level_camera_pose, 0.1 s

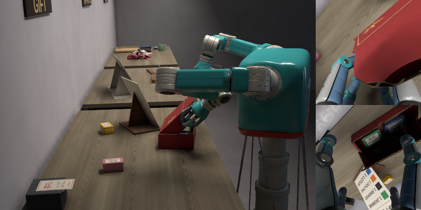R 174 429 1911, -29 96 -1, -95 -29 -13, 126, tips 0 -73 123, 73 0 123, 0 73 123, -73 0 123. L 101 540 1723, -70 66 28, 19 -21 96, 12, tips 0 14 123, 11 0 122, 0 -11 122, -10 0 120. Base. Camera 665, -1 26 97, 100 3 0
R544607728471596499405471487126t500500500i500500500m500500500r500500500 L525635681430566528519479596012t500500500i500500500m500500500r500500500 B500500500

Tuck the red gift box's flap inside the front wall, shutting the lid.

R536602722467595501409469472126t500499500m500499500r501500500 L525635681430566528518479596008t500497499i499500499m500501499r497500502
